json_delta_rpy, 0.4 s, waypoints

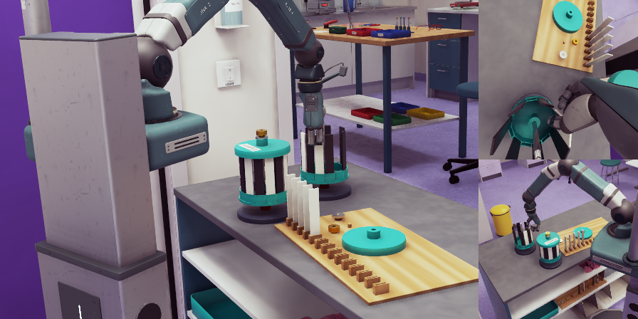R 663 10 173, 54 27 -80, -71 -36 -60, 6, tips 15 38 124, 21 58 98, 4 60 103. Base. Camera -900 -1119 628, 71 65 -25, 66 -75 -6

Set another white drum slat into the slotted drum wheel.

{"arm": {"position": {"x": -23.0, "y": -4.1, "z": 33.1}, "rotation": {"roll": 0.0, "pitch": -0.1, "yaw": 5.0}, "thumb": {"thumb_x": -0.2, "thumb_y": -0.3, "thumb_z": -0.1}, "index": {"index_x": 0.0, "index_y": 0.1, "index_z": 0.0}, "middle": {"middle_x": 0.0, "middle_y": 0.6, "middle_z": 0.0}}, "base": {"forward": -0.1, "left": 0.0, "turn_left": 0.0}}
